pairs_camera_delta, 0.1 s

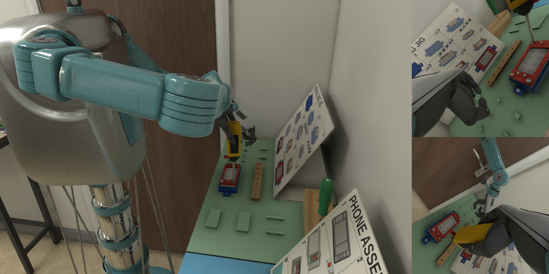R 84 -2 923, 38 85 36, 14 -44 89, 37, tips 13 19 125, 22 69 125, 5 72 125. L 148 31 1160, 6 89 44, -86 -18 48, 5, tips 17 -32 107, 18 -61 107, 7 -44 74. Base. Camera 624, -6 -89 -45

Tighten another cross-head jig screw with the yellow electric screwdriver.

R: position x=-1 y=-4 z=-3 rotation rx=-0.6 ry=-2.9 rz=-1.9 grip=-16 thumb thumb_x=+16 thumb_y=+32 thumb_z=-10 index index_x=-2 index_y=-15 index_z=-5 middle middle_x=-1 middle_y=-12 middle_z=-3 | L: position x=+0 y=+0 z=+0 grip=+1 thumb thumb_x=+0 thumb_y=+0 thumb_z=+0 index index_x=+0 index_y=+0 index_z=+0 middle middle_x=+0 middle_y=+0 middle_z=+0
